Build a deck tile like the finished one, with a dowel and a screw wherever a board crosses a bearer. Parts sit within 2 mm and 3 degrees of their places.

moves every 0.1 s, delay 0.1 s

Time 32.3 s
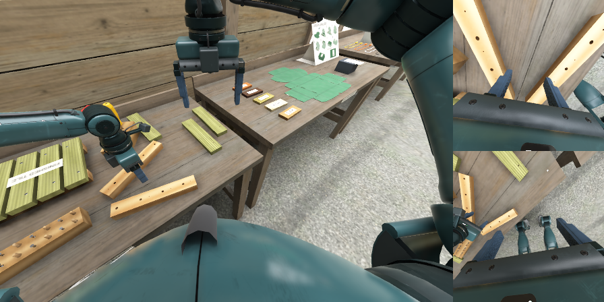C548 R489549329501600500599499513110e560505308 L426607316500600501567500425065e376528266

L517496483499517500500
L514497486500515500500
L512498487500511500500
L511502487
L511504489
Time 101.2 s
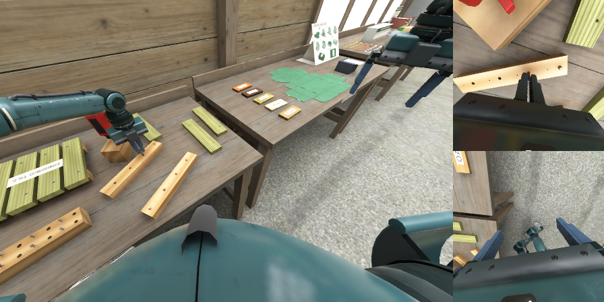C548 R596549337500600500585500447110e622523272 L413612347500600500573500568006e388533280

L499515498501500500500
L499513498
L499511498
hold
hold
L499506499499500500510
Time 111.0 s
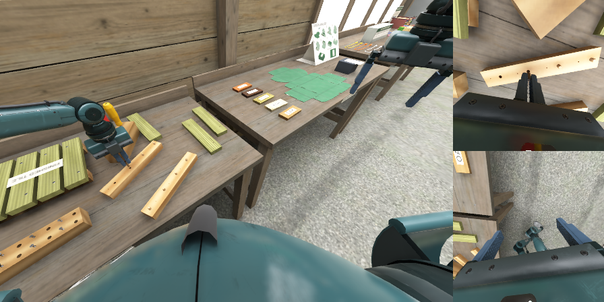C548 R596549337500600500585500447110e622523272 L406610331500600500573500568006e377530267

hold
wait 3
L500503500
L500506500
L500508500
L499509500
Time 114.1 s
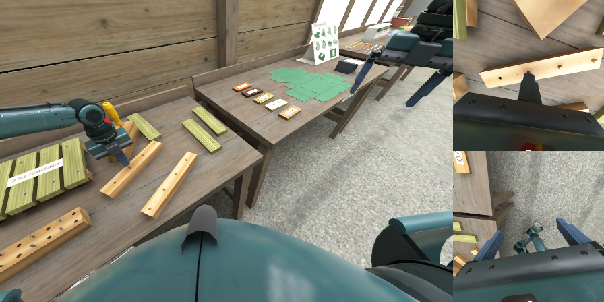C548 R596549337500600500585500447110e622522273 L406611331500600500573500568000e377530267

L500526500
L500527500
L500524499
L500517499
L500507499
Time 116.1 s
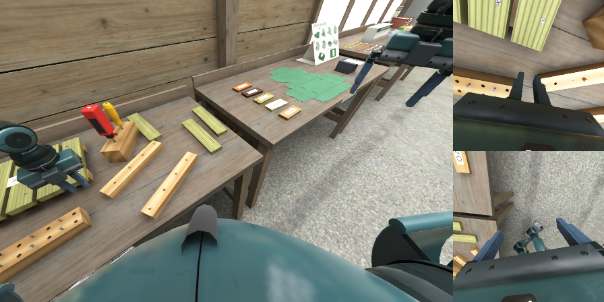C548 R596549337500600500585500447110e622522273 L379608300500600501573499568020e364535229

L472497455
L475497454
L478497452e510522448
L480497451499500500500e514522449
L482497451e518521452
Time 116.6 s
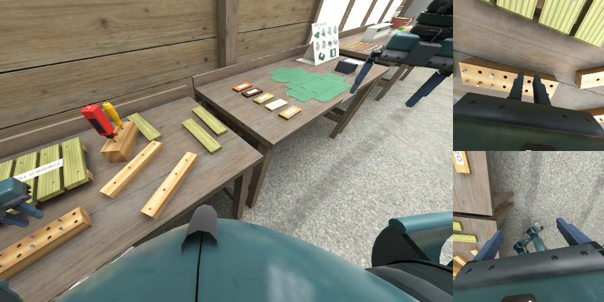C548 R596549337500600500585500447110e622523273 L367607278500600501573500568020e366544205

L482497451e521517454
L484498456e521513461
L487500462e519509469
L491503472e514506480
L493506481
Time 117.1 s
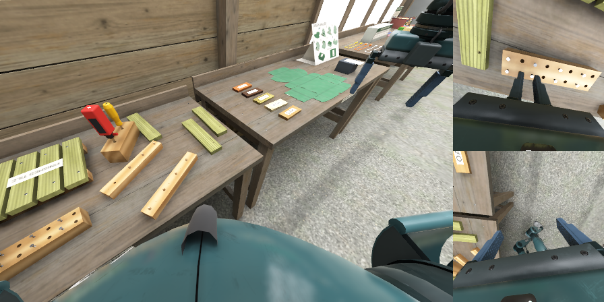C548 R596549337500600500585500447110e622523273 L359605254500600500573500568020e377553183

L496505491
hold
L500500500
L500500500
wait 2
L500506500
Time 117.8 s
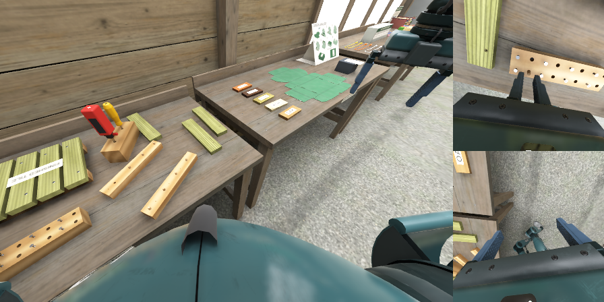C548 R596549337500600500585500447110e622522273 L357607251500600500573500568020e379553179

L500512500501500500500
L500514500
L500512500
L500507500
hold
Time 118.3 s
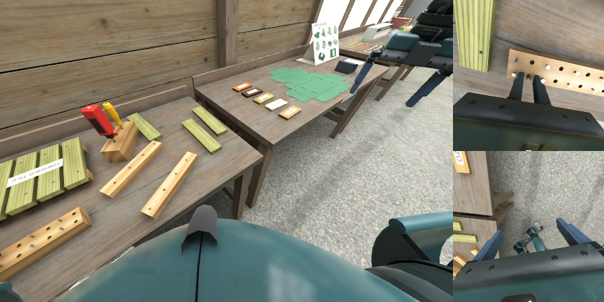C548 R596549337500600500585500447110e622522273 L358613251500600501573500568020e379553179

hold
L500500500500500500480
hold
hold
hold
hold
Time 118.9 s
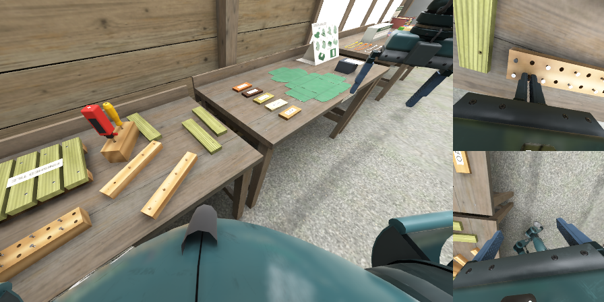C548 R596549337500600500585500447110e622522273 L357613251500600501573500568006e379553179

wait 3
L500489500
L501478502e499500502
L508475512e494500509
L516478524499500499500e486496520
L522486535e481492528
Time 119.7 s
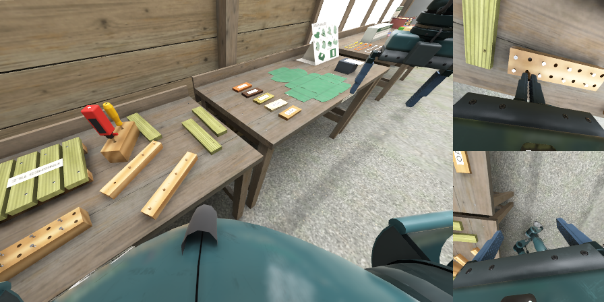C548 R596549337500600500585500447110e622522273 L359605253500600501573500568006e378553180

L527493542500500500500e479489535
L529498544e479485540
L530500544e481483543
L529500544e484482547
L529499544
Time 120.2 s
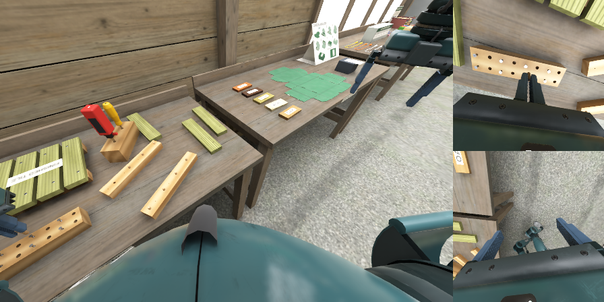C548 R596549337500600500585500447110e622522273 L375601276500600500573500568006e366544205

L529500544
L529500544
L529501544
L529503543
L527507541
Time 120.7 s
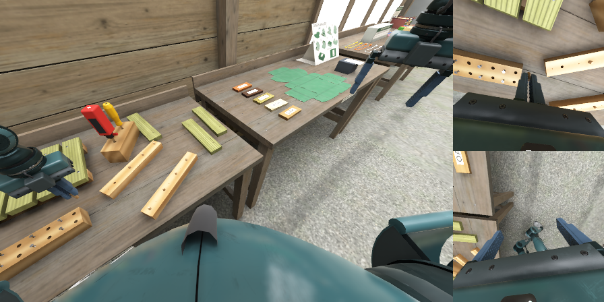C548 R596549337500600500585500447110e622523273 L389602298500600499573500568006e364534229

L525512537501500500500
L517516526e510495533
L509517513e507499520
L502510505
hold
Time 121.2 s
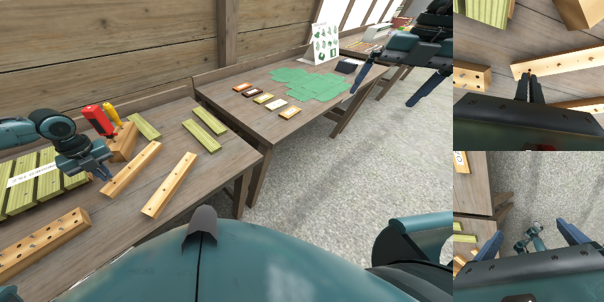C548 R596549337500600500585500447110e622523272 L400609314500600500573500568006e369531251

L500500499
L500500499
hold
hold
hold
L500503500
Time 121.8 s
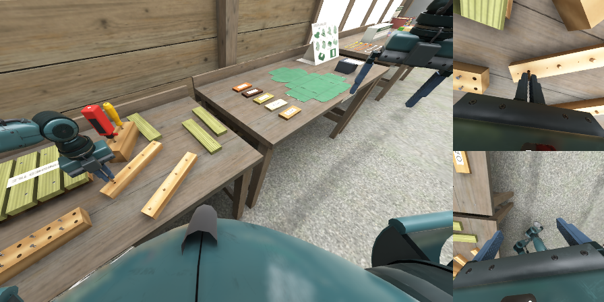C548 R596549337500600500585500447110e622523272 L400609314500600500573500568006e368531250

L500506500
L500508500
L500509500
L500511499
L499513499
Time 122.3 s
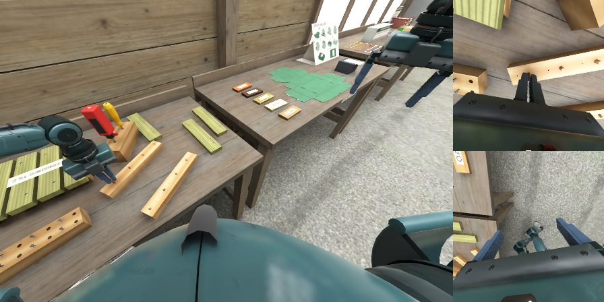C548 R596549337500600500585500447110e622523273 L400613315500600500573500568006e369532251

L499512498
hold
hold
L499505499
L500502500
L500501499
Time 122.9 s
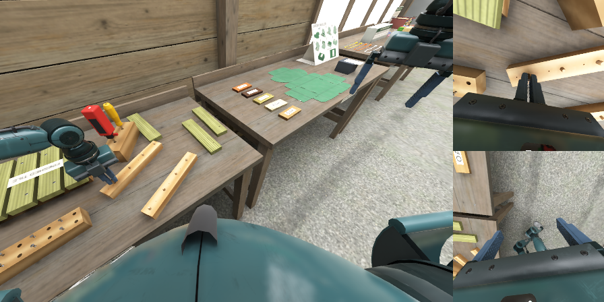C548 R596549337500600500585500447110e622523273 L400614315500600501573499568006e368533252

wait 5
L499501499
hold
hold
L500501499
hold
hold
L500500500
hold
hold
hold
L500500500500500500510
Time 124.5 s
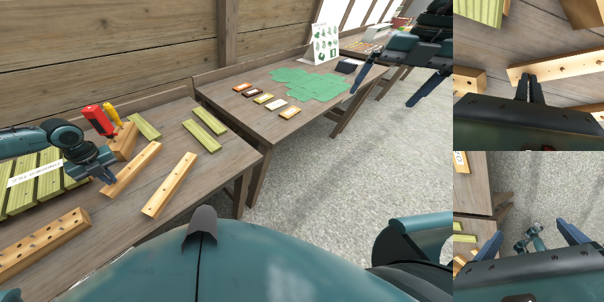C548 R596549337500600500585500447110e622523273 L400614314500600500573500568006e369533251

L500500500500500500508
hold
hold
L500498500
L500492500
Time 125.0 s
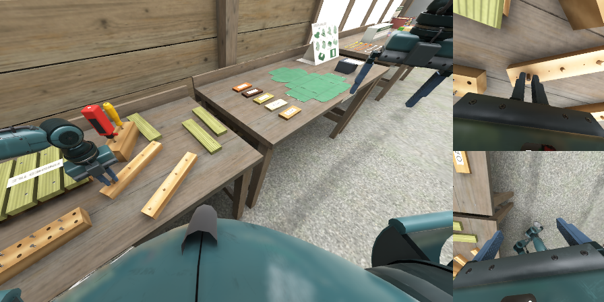C548 R596549337500600500585500447110e622523273 L400614314500600500573500568014e369533251

L500488500
hold
hold
hold
hold
L500500500500500500486
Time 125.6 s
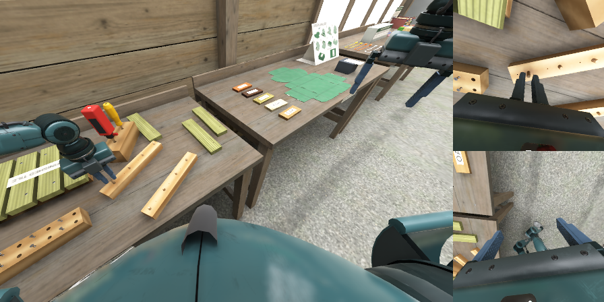C548 R596549337500600500585500447110e622523272 L400611314500600500573500568014e368532250

hold
hold
hold
hold
L500507500
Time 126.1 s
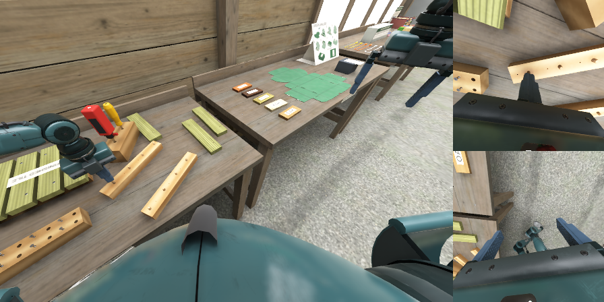C548 R596549337500600500585500447110e622523272 L400611314500600500573500568000e368532250

L500515500
L500519500
L499527500
L499525499
hold
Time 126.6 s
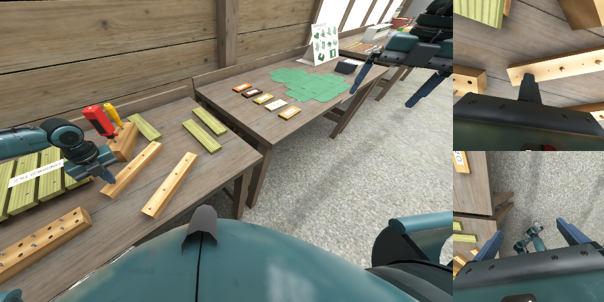C547 R596549338500600501585500447110e622523273 L399614315500600501573499568000e368533252

L499513499
L499504500
L500502500
L500501500
hold
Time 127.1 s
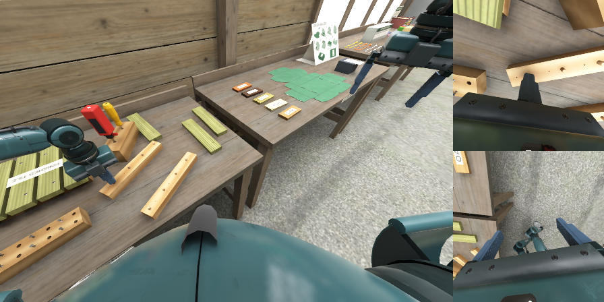C548 R596549337500600500585500447110e622523272 L400614314500600500573500568000e368533251

hold
L494495495500500500540
L487490490500500500540
L478490483500501500540
L469494477500501500540
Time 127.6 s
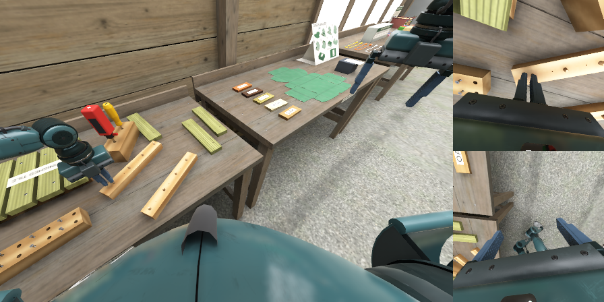C548 R596549337500600500585500447110e622523272 L397612312500600500573500568012e367533247

L463497472500501500540
L459498468500501500540
L458498467500501500537
L458498468499501500500
L458498468499501500500
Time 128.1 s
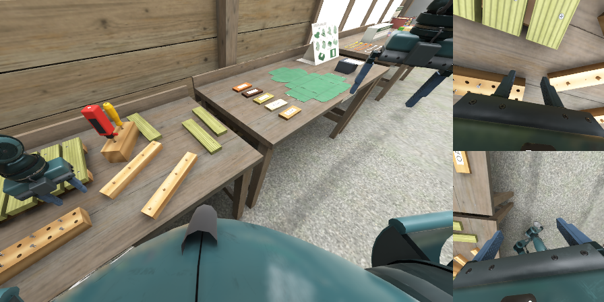C548 R596549337500600500585500447110e622523273 L377610297500600501574499567057e363537225

L458498468
L458498467500501501500e506511466
L458498468e506512471
L458498468500501500500e506510476
L458498468499501500500e506508480
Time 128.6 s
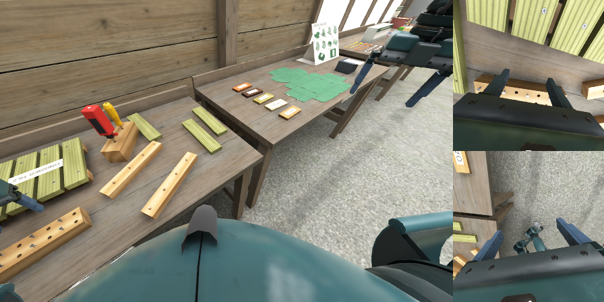C548 R596549337500600500585500447110e622523273 L352609278500600501576500565076e366544203

L458498467499501500500e506506482
L458498468500502500500e505505486
L459498468e504505490
L460498470500501501500
L465499473
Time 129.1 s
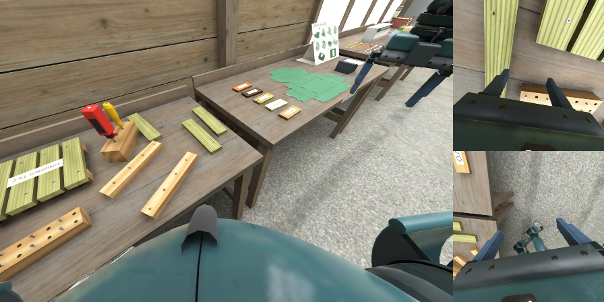C548 R596549337500600500585500447110e623523272 L329608260501600500577499564076e369547196

L472501478499501501500
L479504484
L485506490
L492505495
L498502498
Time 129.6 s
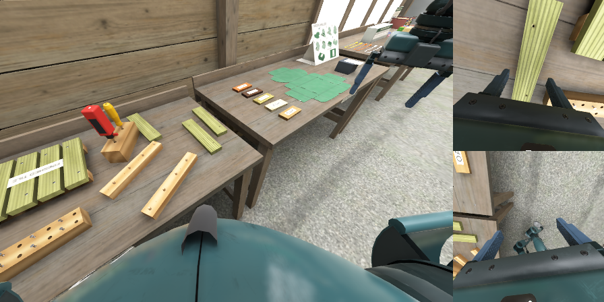C548 R596550337500600500585500447110e623523272 L317609251500600500578500563076e368546197

hold
hold
hold
L501508501
L502516503
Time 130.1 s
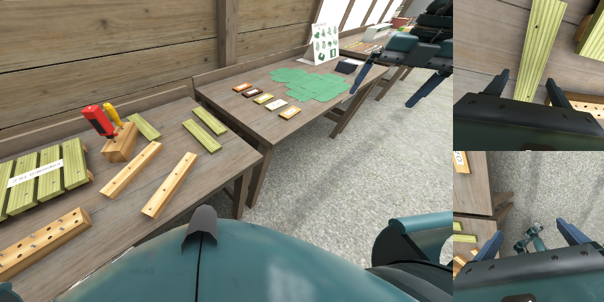C548 R596550337500600500585500447110e623523272 L317610251500600500578500563076e368546197

L502520503501501500500
L502520503
L501517502e500503502
L500513501
L500507500
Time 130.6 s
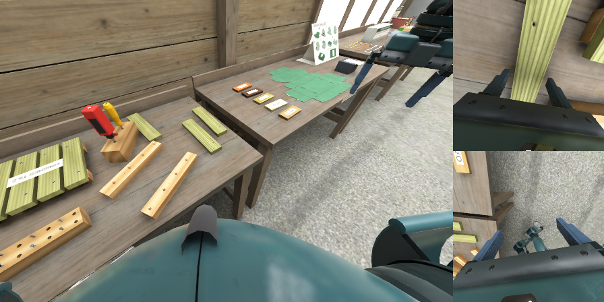C548 R596549337500600500585500447110e622522272 L318619252500600501578500562076e368546199

hold
hold
L500500500500500500467
hold
hold
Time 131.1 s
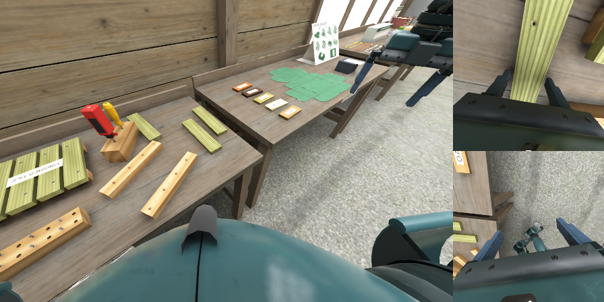C548 R596549337500600500585500447110e622522273 L318621252500600501578500562062e368546199

hold
hold
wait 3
L500489500
L501477500
L504465502500499500500
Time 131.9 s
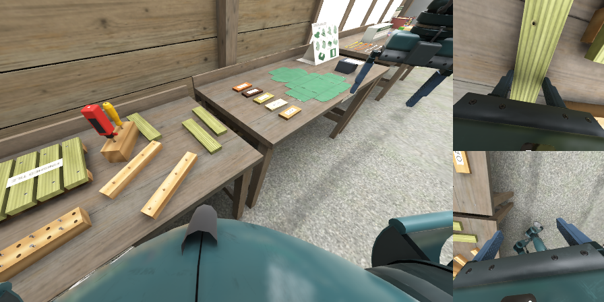C548 R596549337500600500585500447110e623522272 L318619252500600501578500562058e368546199

L510459505500498500500
L523466512500496500500
L537479519499495500500e503504494
L545489523499493499500
L546495524500492499500
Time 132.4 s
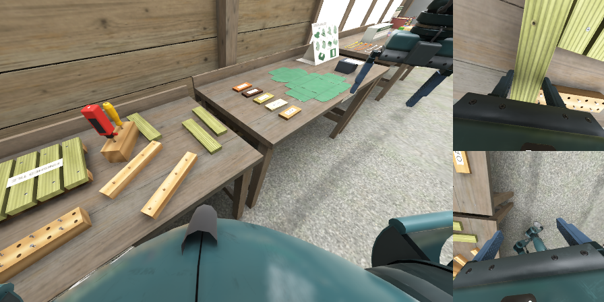C548 R596549337500600500585500447110e622522273 L330602258499600500574501567058e370547194

L547499524500493499500
R500500500 L548500524500493499500e498500505
L548500524500493500500e497501508
L547500524501493500500
L547500524501494499500
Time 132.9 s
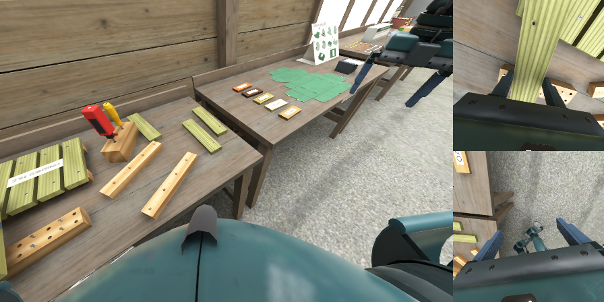C548 R596549337500600500585500447110e623523272 L353601269499600500565501576058e369547196

L547500524500494499500
L547499525500494500500
L547499524500493500500
L547500524500493499500
L547500524500493499500
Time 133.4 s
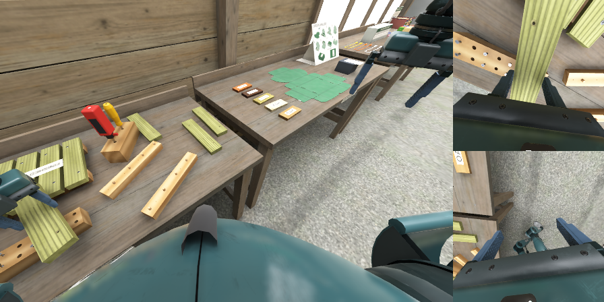C548 R596549337500600500585500447110e623523272 L378601282499600500555501583058e365541209

L547499524501493500500
L547498524501493500500
L546499523500493500500e504485548
L544500522500493500500e507484548
L537500519501494500500e508488539
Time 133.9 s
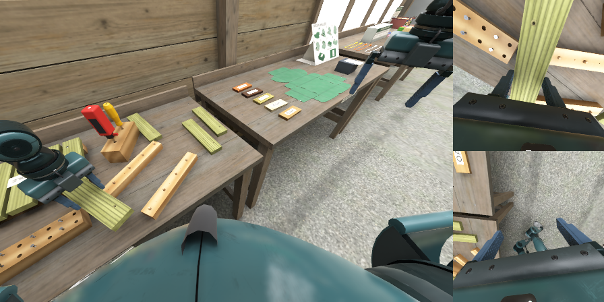C548 R596549337500600500585500447110e623523273 L404601295500600500544501590058e364534233

L529502514501495499500e509494531
L521504511e509496525
L515506508
L508504504500500500500
hold
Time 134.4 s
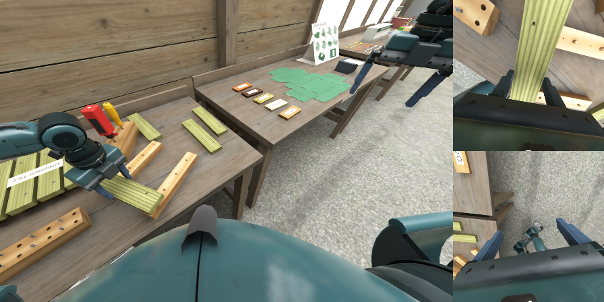C548 R596549337500600500585500447110e622522272 L419604302500600500537500593058e369530250

hold
L500500500
hold
hold
L500499500
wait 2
L500507500
L500514500
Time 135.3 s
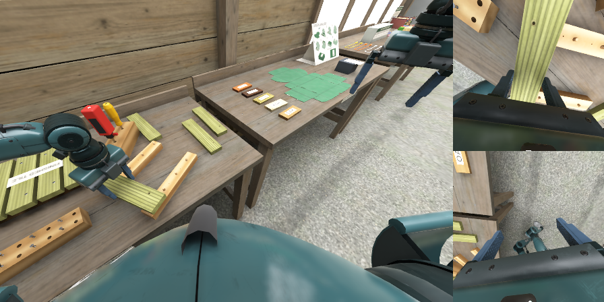C548 R596549337500600500585500447110e622522273 L419604303500600500537500593058e369530251

L500515500
L500510500501500500500
L501507500
L500506500
L500505500
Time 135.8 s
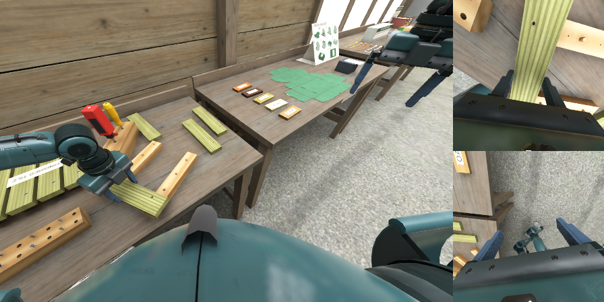C548 R596549337500600500585500447110e622523273 L419610303500600501537499593058e369532252

L500504500
L500503500
hold
L500503500
hold
L500503500500500500510
L500502500500500500508
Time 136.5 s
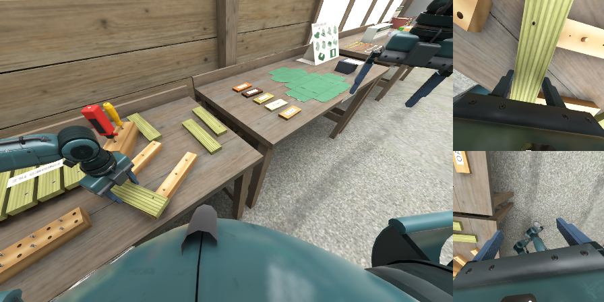C548 R596549337500600500585500447110e622523273 L419611303500600501537499593058e369533252

L500500500
hold
L500498500
L500495500
L500492500
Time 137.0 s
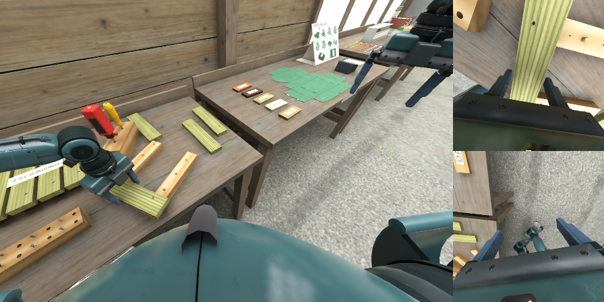C548 R596549337500600500585500447110e622522273 L419611303500600501537499593066e369533252

L500494500
hold
hold
hold
L500500500500500500464
hold
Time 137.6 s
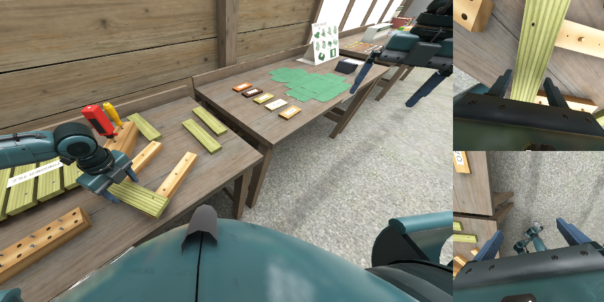C548 R596549337500600500585500447110e622523273 L419609303500600501537499593066e369532252

hold
hold
hold
hold
hold
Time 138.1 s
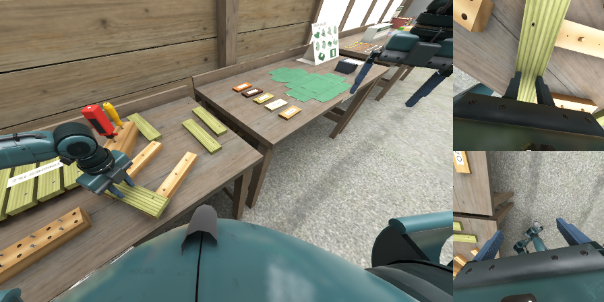C548 R596549337500600500585500447110e622523273 L419609303500600501537499593030e369532252

hold
L500501500
L500504500
L500507500
L500510500
L500514499
L500519499
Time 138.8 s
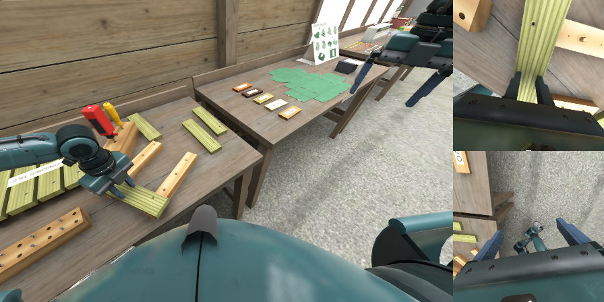C548 R596549337500600500585500447110e622523273 L419611303500600501537499593030e369533253

L500520499
hold
L500514499
L500506499e500499500
L500502499e499497498
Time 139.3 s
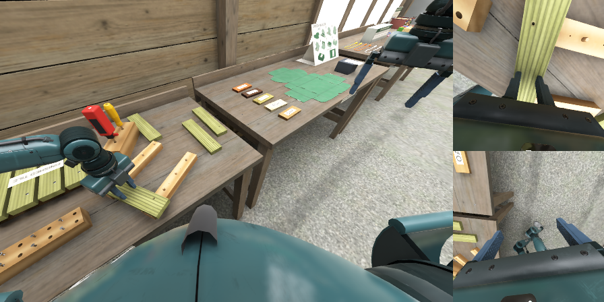C547 R596549337500600500585500447110e622523273 L419612303500600500537500593030e369533253

L500501499
hold
hold
hold
L496491497500500500540
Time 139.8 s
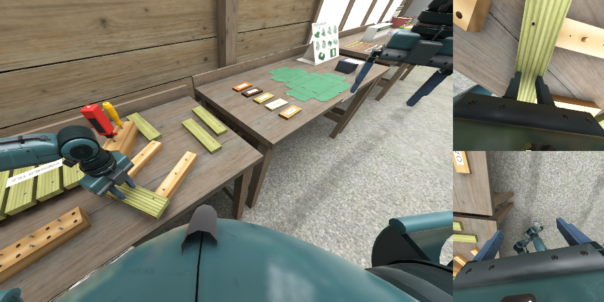C548 R596549337500600500585500447110e622522273 L419611303500600501537499593030e369532252

L490481492500500500540
L476483482500500500540
L463491471499501500536
L456497465
L455499465
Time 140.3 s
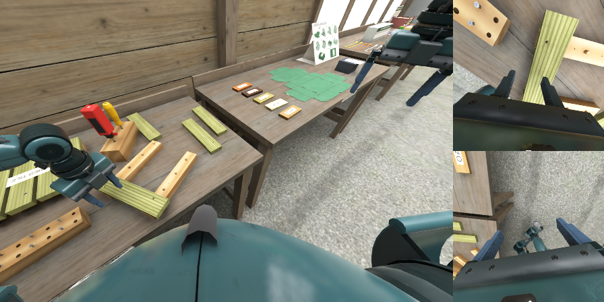C548 R596549337500600500585500447110e622522273 L407605293500600500538500593063e364535230

L456500465
L456500466499501500500
L456500465
L456501465500501501500
L456501466500501501500e516514456
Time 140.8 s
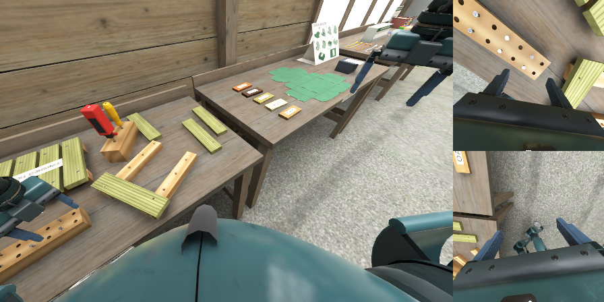C548 R596549337500600500585500447110e622522273 L386605276501600500539500592076e366543204

L458500468e517515463
L467500474
L477501481499501500500
L488500490
hold
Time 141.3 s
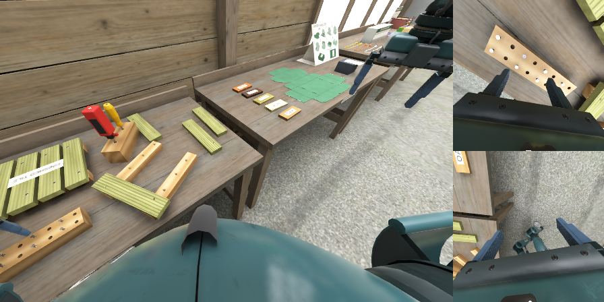C548 R596550337500600500585500447110e623523272 L366606261500600500540500592076e374549186

hold
hold
B503499497
B510495487
L500500501 B521489472
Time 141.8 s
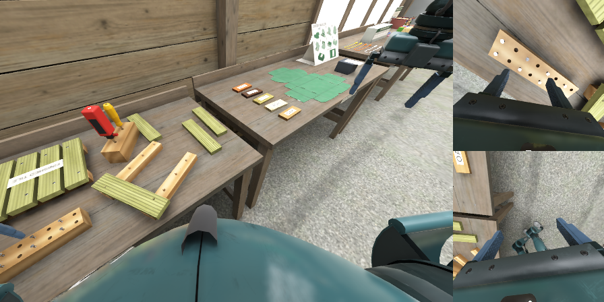C547 R596549337500600500585500447110e623523273 L365606261500600500540500592076e374549188

B532482457
B541477446
B547473437
B551470431
L500500500 B554468428
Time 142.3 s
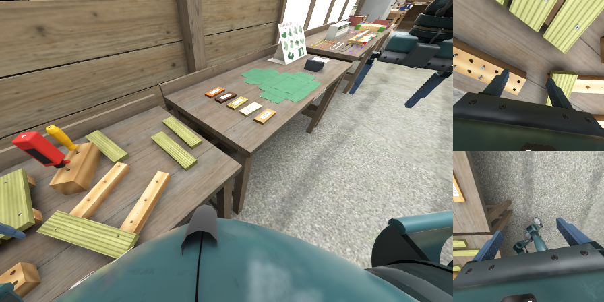C548 R596550337500600500585500447110e623523272 L365606261500600500540500592076e374549186

B554468428
B550470432
B545474438
B538478448
B530483459
